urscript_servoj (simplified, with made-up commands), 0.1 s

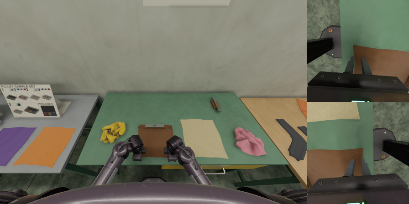R joints -19 9 -21 107 -13 -86 -54, 316 -108 906, 0 0 -100, -100 1 0, 20. L joints -14 8 -20 104 -39 -86 -31, 319 90 905, 0 0 -100, 100 -2 0, 21. Torso joints 944. Base. Head 0 49. Camera 131 0 1653, 66 0 -75, 0 -100 0
right: servoj([-0.3287, 0.1494, -0.3724, 1.8700, -0.2223, -1.5014, -0.9358])
right: rq_move(209)
left: servoj([-0.2508, 0.1323, -0.3480, 1.8076, -0.6791, -1.5095, -0.5448])
left: rq_move(205)
set_torso([0.944])
set_base([0.000, 0.000, 0.0000])
set_head([-0.0016, 0.8494])

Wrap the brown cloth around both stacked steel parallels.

right: servoj([-0.3214, 0.1556, -0.3796, 1.8402, -0.2194, -1.4758, -0.9305])
left: servoj([-0.2336, 0.1488, -0.3659, 1.7768, -0.6680, -1.4821, -0.5362])
set_base([0.000, 0.000, -0.0001])
set_head([-0.0045, 0.8470])
